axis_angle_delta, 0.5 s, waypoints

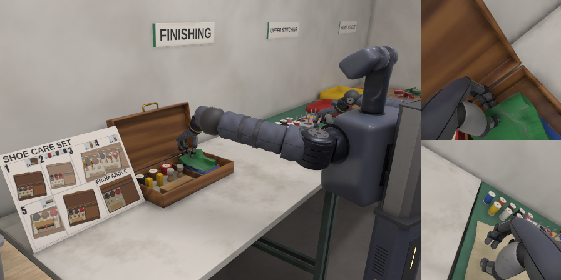R 548 -379 133, 8 9 -99, 99 9 9, 25, tips 15 27 124, 24 67 125, 6 67 125, -10 40 66, -22 39 59. L 704 281 72, -9 -3 -100, -95 -30 10, 11, tips 15 -35 124, 24 -60 125, 6 -61 125, -10 -40 62, -22 -40 57. Base. Camera -630 1065 680, 79 -52 -33, -55 -84 3

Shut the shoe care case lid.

right position: 0.0 0.0 0.0; thumb: 0.0 0.0 0.0; index: 0.0 0.0 0.0; middle: 0.0 0.0 0.1; ring: 0.0 0.0 0.0; little: 0.1 0.0 -0.1
left position: 1.1 0.3 1.1; gripper: 2.0; thumb: 0.0 0.5 0.0; index: -0.1 -0.5 0.0; middle: 0.0 -0.4 0.0; ring: 0.0 0.0 0.4; little: 0.0 0.0 0.2
base: 0.0 0.0 0.0
